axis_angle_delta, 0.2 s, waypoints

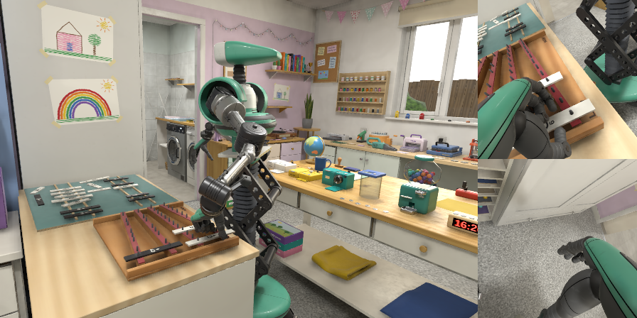R 316 -242 64, -24 -14 -96, 97 1 -24, 96, tips 15 -12 123, 21 106 124, 4 106 125, -13 107 122, -28 104 102. L -128 609 40, -18 -26 -95, -81 59 -1, 14, tips 17 -26 106, 18 -68 107, 6 -43 74, -10 -40 66, -21 -39 59. Base. Camera -434 1376 442, 30 -93 -20, -95 -31 3

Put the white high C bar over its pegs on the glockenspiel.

right position: 0.0 0.0 0.0; thumb: 0.0 0.0 0.0
left position: 0.3 -0.2 0.3; gripper: 1.4; thumb: 0.1 0.0 0.0; index: 0.0 0.1 0.0; middle: 0.0 0.0 0.0; little: 0.0 0.0 0.0
base: 0.0 0.0 0.0
